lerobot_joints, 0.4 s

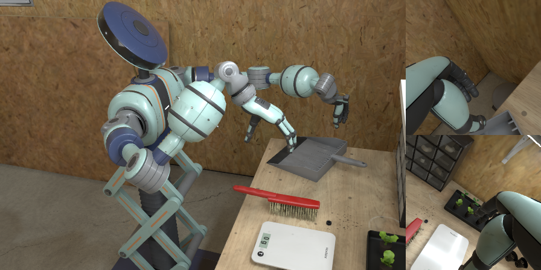R joints 102 49 -57 93 -106 104 -143, 567 -292 1242, 0 0 -100, 100 0 0, 96, tips 15 -12 123, 21 106 124, 4 106 125, -13 107 122. L joints 89 20 -74 57 42 -105 97, 723 254 1020, 6 -2 -100, -35 -94 0, 32, tips 15 -23 124, 21 -70 126, 4 -70 125, -12 -71 122. Torso joints 370. Camera 763 -1184 1808, -34 79 -51, 93 35 -8
{"right_j1.pos": 102.4, "right_j2.pos": 48.6, "right_j3.pos": -56.7, "right_j4.pos": 92.9, "right_j5.pos": -106.4, "right_j6.pos": 104.2, "right_j7.pos": -142.6, "right_grip.pos": 100, "right_thumb_x.pos": 14.9, "right_thumb_y.pos": -12.0, "right_thumb_z.pos": 123.1, "right_index_x.pos": 21.1, "right_index_y.pos": 105.6, "right_index_z.pos": 124.2, "right_middle_x.pos": 3.9, "right_middle_y.pos": 106.3, "right_middle_z.pos": 125.3, "right_ring_x.pos": -12.6, "right_ring_y.pos": 106.7, "right_ring_z.pos": 121.6, "left_j1.pos": 89.0, "left_j2.pos": 20.1, "left_j3.pos": -74.5, "left_j4.pos": 56.6, "left_j5.pos": 42.1, "left_j6.pos": -105.0, "left_j7.pos": 96.8, "left_grip.pos": 33, "left_thumb_x.pos": 15.1, "left_thumb_y.pos": -23.3, "left_thumb_z.pos": 124.1, "left_index_x.pos": 20.9, "left_index_y.pos": -70.2, "left_index_z.pos": 125.6, "left_middle_x.pos": 4.2, "left_middle_y.pos": -69.8, "left_middle_z.pos": 125.3, "left_ring_x.pos": -12.4, "left_ring_y.pos": -71.0, "left_ring_z.pos": 121.6, "t1.pos": 370.0}

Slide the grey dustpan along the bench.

{"right_j1.pos": 102.2, "right_j2.pos": 48.7, "right_j3.pos": -56.7, "right_j4.pos": 93.1, "right_j5.pos": -106.4, "right_j6.pos": 104.1, "right_j7.pos": -142.5, "right_grip.pos": 100, "right_thumb_x.pos": 14.9, "right_thumb_y.pos": -12.0, "right_thumb_z.pos": 123.1, "right_index_x.pos": 21.1, "right_index_y.pos": 105.6, "right_index_z.pos": 124.3, "right_middle_x.pos": 3.9, "right_middle_y.pos": 106.3, "right_middle_z.pos": 125.3, "right_ring_x.pos": -12.6, "right_ring_y.pos": 106.7, "right_ring_z.pos": 121.6, "left_j1.pos": 86.4, "left_j2.pos": 20.8, "left_j3.pos": -75.0, "left_j4.pos": 57.8, "left_j5.pos": 41.5, "left_j6.pos": -103.5, "left_j7.pos": 98.6, "left_grip.pos": 22, "left_thumb_x.pos": 15.6, "left_thumb_y.pos": -28.0, "left_thumb_z.pos": 123.6, "left_index_x.pos": 20.9, "left_index_y.pos": -65.6, "left_index_z.pos": 124.6, "left_middle_x.pos": 4.1, "left_middle_y.pos": -67.3, "left_middle_z.pos": 124.8, "left_ring_x.pos": -12.4, "left_ring_y.pos": -68.0, "left_ring_z.pos": 121.6, "t1.pos": 371.7}
